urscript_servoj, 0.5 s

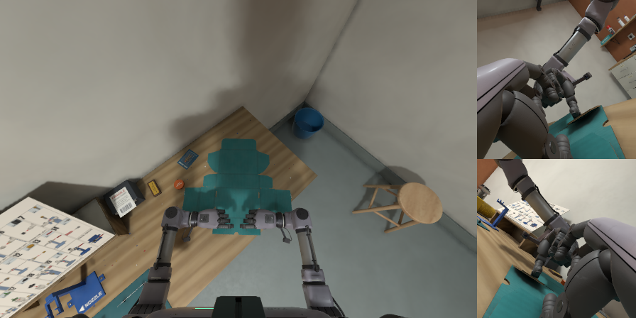R joints -20 3 98 90 -88 -103, 220 -28 48, 1 76 -65, 0 65 76, 27, tips 16 17 109, 24 76 109, 5 44 74, -11 40 66, -27 37 60. L joints -19 5 97 92 -89 -103, 220 43 47, 0 -76 -65, 1 65 -76, 27, tips 16 -18 108, 24 -76 109, 5 -44 74, -11 -40 66, -27 -37 60. Torso joints 684. Base. Head 0 69. Camera 216 0 851, 36 0 -93, 0 -100 0
servoj([-0.3505, 0.0540, 1.7021, 1.5699, -1.5384, -1.7958]) # right
rq_move(182) # right
set_thumb([0.016, 0.017, 0.109]) # right
set_index([0.024, 0.076, 0.109]) # right
set_middle([0.005, 0.044, 0.074]) # right
set_ring([-0.011, 0.040, 0.066]) # right
set_little([-0.027, 0.037, 0.060]) # right
servoj([-0.3355, 0.0935, 1.6848, 1.6046, -1.5566, -1.7960]) # left
rq_move(182) # left
set_thumb([0.016, -0.018, 0.108]) # left
set_index([0.024, -0.076, 0.109]) # left
set_middle([0.005, -0.044, 0.074]) # left
set_ring([-0.011, -0.040, 0.066]) # left
set_little([-0.027, -0.037, 0.060]) # left
set_torso([0.684])
set_base([0.000, 0.000, 0.0000])
set_head([0.0010, 1.2015])

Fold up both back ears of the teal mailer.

servoj([-0.4049, 0.3441, 1.9562, 1.7386, -1.4264, -1.5904]) # right
rq_move(180) # right
set_thumb([0.016, 0.016, 0.108]) # right
set_ring([-0.011, 0.040, 0.067]) # right
servoj([-0.3810, 0.3822, 1.9209, 1.7795, -1.4462, -1.6102]) # left
rq_move(180) # left
set_thumb([0.016, -0.017, 0.108]) # left
set_ring([-0.011, -0.040, 0.067]) # left
set_base([0.000, 0.000, 0.0002])
set_head([-0.0001, 1.2014])
